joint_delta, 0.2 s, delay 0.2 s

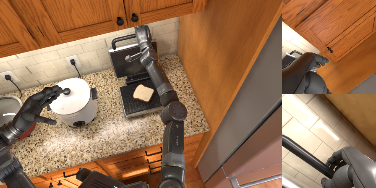R joints 88 23 -65 36 22 -16 43, 837 -296 363, 80 -5 -60, 60 1 80, 28, tips 15 26 125, 21 68 126, 4 70 126, -13 71 122, -27 76 110. L joints 82 36 -14 119 87 -63 109, 321 74 642, -18 -98 8, -98 17 -11, 96, tips 15 12 123, 21 -106 124, 4 -106 125, -13 -107 122, -28 -104 102. Torso joints 381. Camera -79 -167 1232, 52 -5 -85, -23 -97 -9

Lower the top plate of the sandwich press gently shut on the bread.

R499499501499496501502484t500507500i500489500m500492500r500492500l500495500 L500500500500500500499500
